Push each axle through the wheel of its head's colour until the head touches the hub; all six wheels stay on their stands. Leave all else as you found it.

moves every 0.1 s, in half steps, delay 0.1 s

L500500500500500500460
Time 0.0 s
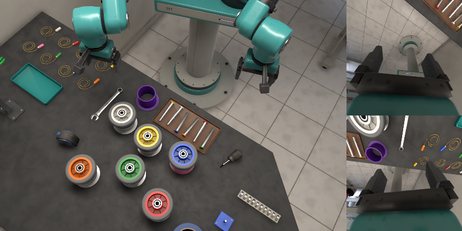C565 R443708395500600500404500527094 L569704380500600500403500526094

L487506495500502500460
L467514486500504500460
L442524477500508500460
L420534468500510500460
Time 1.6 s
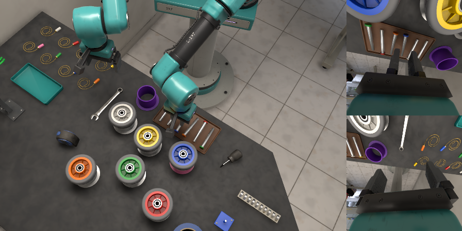C565 R443708395500600500404500527094 L508739356501600501413500550023

L496566499498502502500
L500558500
L502538500
hold
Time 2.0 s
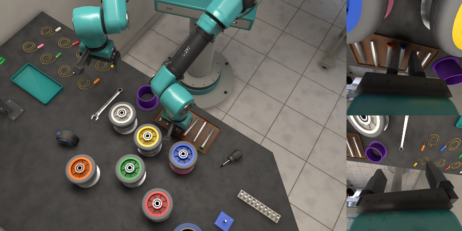C565 R443708395500600500404500527094 L507750356500600500414500551023

L500502500
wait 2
L502506502500502500500
L505514503500506498500
L507522503500508498500
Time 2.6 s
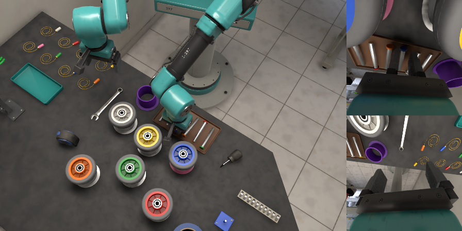C565 R443708395500600500404500527094 L507752356500600500414500551023

L504524501500506500500
L504524499
L500522500
L500516500
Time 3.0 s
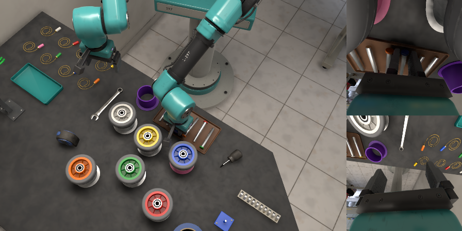C565 R443708395500600500404500527094 L508757356500600500416500555023

hold
hold
L500500500500500500497
hold
hold
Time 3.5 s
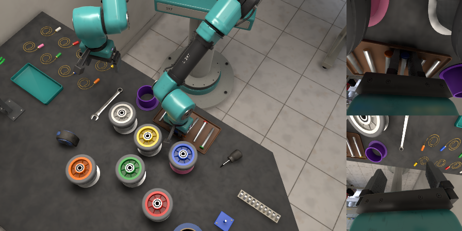C565 R443708395500600500404500527094 L508758356500600500416500555023

L500500500500500500497
hold
L500500500500500500497
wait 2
L500500500500500500496
L500500500500500500509
hold
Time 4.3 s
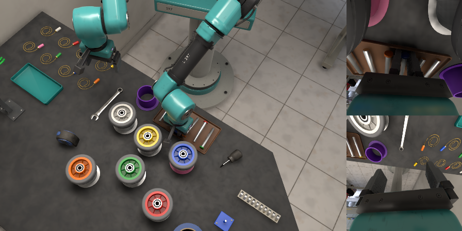C565 R443708395500600500404500527094 L508758356500600500416500555017

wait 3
L500482500
L500460502496502503500
L503436505493502506500
L506422507489500506500
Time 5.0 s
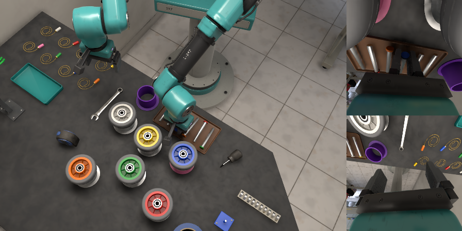C565 R443708395500600500404500527094 L508753357499600498417500555018

L505414505487498507500
L506414499489498506500
L507410484493496506500
L506408472496494503500
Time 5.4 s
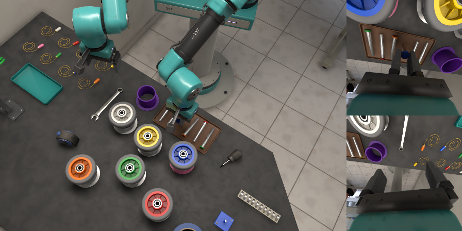C565 R443708395500600500404500527094 L510731356493599489416500554017

L504410462498492500500
L504414458498490500500
L503432467500492500500
L503452477
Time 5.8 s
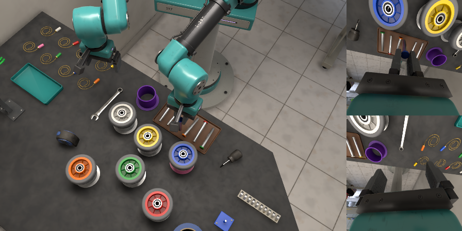C565 R443708395500600500404500527094 L511715349493599488413500549017

L501476487500498500500
hold
hold
hold
L502500481498500500492
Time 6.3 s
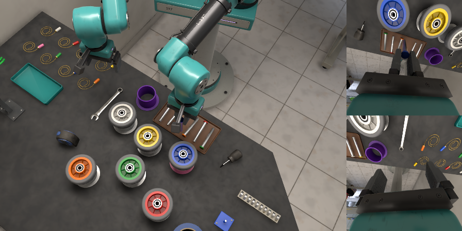C565 R443708395500600500404500527094 L511710347494599488412500548017

L506498460
L510500439498500502500
L509500425496500503500
L509510435
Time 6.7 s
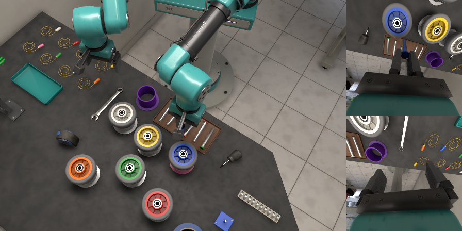C565 R443708395500600500404500527094 L512710339493599487412500548017

L506518458
L504516479498500500500
hold
hold
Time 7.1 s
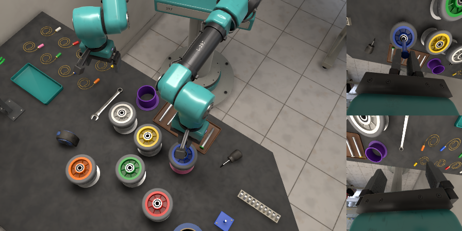C565 R443708395500600500404500527094 L513713328492599486412500548017

L500500500
hold
L500500498498500500500
L497502496496500501500
L497504496496500501500
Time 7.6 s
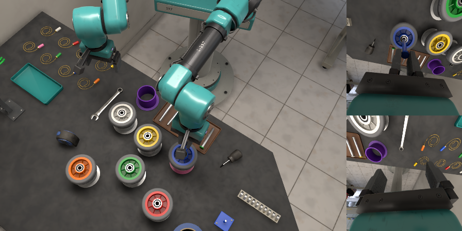C565 R443708395500600500404500527094 L513713328492599485412500548017

L500506498
L500506498
hold
L500504498
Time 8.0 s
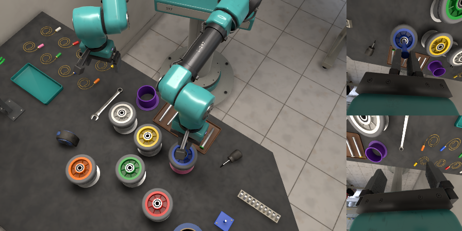C565 R443708395500600500404500527094 L513715328492598483412501548017

L500504498
L500508500
L500510502
hold
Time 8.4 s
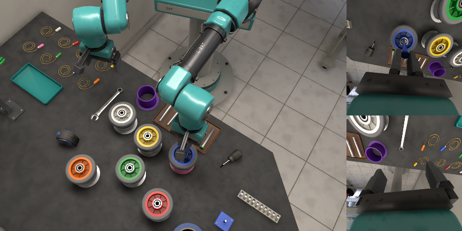C565 R443708395500600500404500527094 L513715327491598483412501548017

L500512500
hold
hold
L500506500
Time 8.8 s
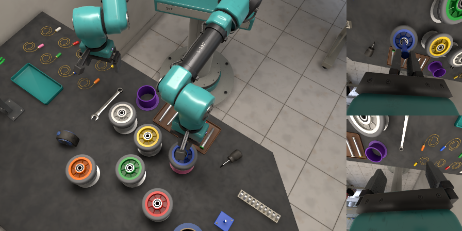C565 R443708395500600500404500527094 L513715327491598483412501548017

L500500500
L500494502
L500488502
hold
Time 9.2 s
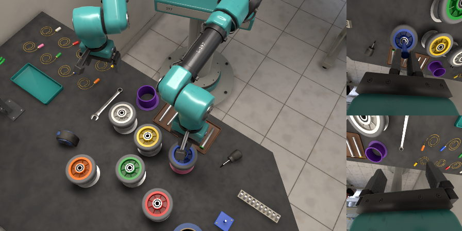C565 R443708395500600500404500527094 L513714328492598483412500548017

hold
hold
L500500500502500500500
L500500502
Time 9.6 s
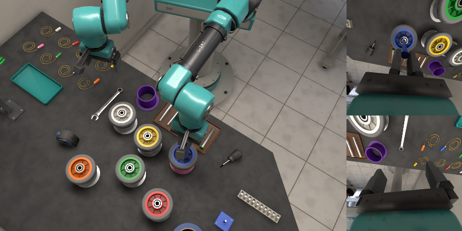C565 R443708395500600500404500527094 L513714328492598484412500548017

L500502502502500500500
L500504500
L500506498
L500504498
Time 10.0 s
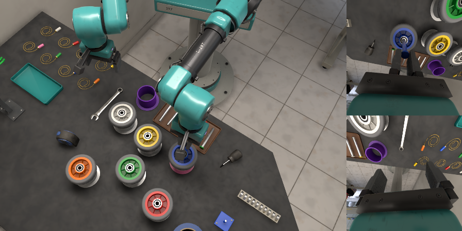C565 R443708395500600500404500527094 L513714328492599485412500548017

L498504498
L498506498
L500508498
L500508500
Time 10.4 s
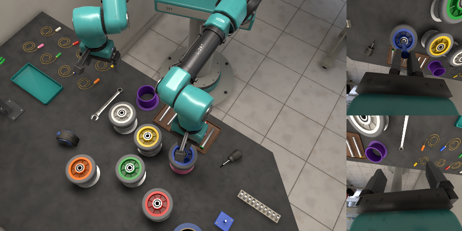C565 R443708395500600500404500527094 L513716327492599485412500548017

hold
L500500500
hold
hold
L500506500
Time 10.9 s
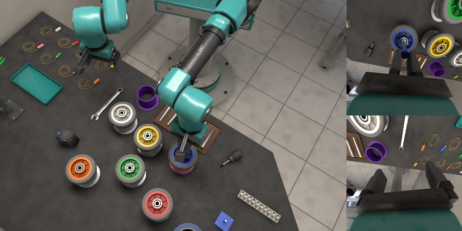C565 R443708395500600500404500527094 L513716327492599485412500548017

L500516500
L500528500
L500536500
L500544500
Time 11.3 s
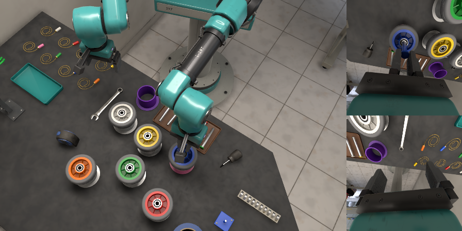C565 R443708395500600500404500527094 L513720327492598485412500548017

L500550500
L500556502
L500550500
L500538500
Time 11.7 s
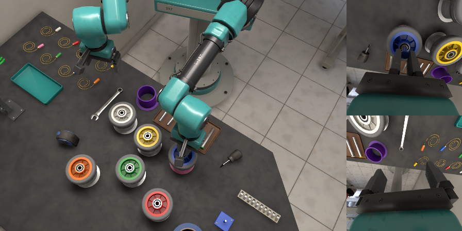C565 R443708395500600500404500527094 L513731328492598485412500548017

L500528500500500500510
L500512500500500500508
hold
hold
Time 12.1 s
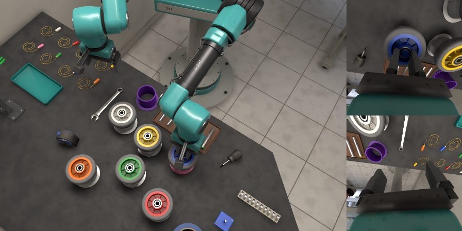C565 R443708395500600500404500527094 L513736328492598485412500548025

hold
hold
L500482502502500500503
L504464507504500497500
L516466527515500493500
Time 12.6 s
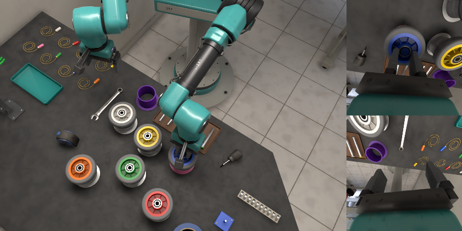C565 R443708395500600500404500527094 L513733328492599486412500548028

L531484549526502487500
L537492560531502483500
L538496564533502481500
L535500560533502481500
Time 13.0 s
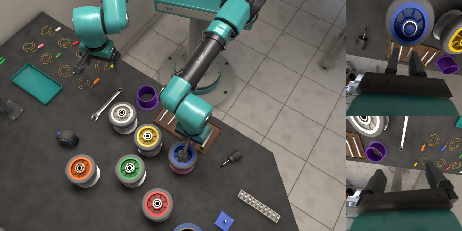C565 R443708395500600500404500527094 L519730338502600504413500549028

L537500562533502483500
L537500562533502483500
L537500560531502481500
L535502562533502481500
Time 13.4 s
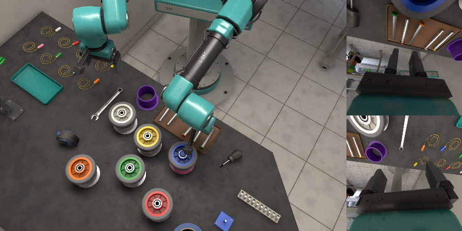C565 R443708395500600500404500527094 L528730353517594530414500550028

L537506562533502481500
L534526554529502484500
L527544543524500487500
L516560529514500491500
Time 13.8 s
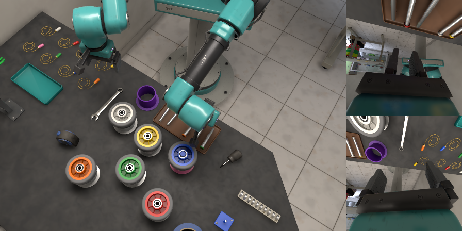C565 R443708395500600500404500527094 L535734364527584546414500551028

L507564513507500494500
L503558504
L502546500
L500526500
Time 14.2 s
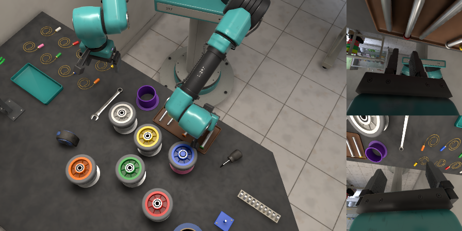C565 R443708395500600500404500527094 L536746366530581551414500551028

hold
hold
hold
L500510502
L502522502
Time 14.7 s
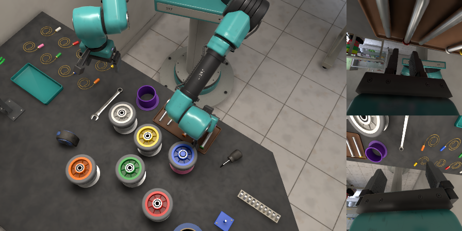C565 R443708395500600500404500527094 L536748366530581550414500551028

L502526502
L500524502
L500522500
L500518500
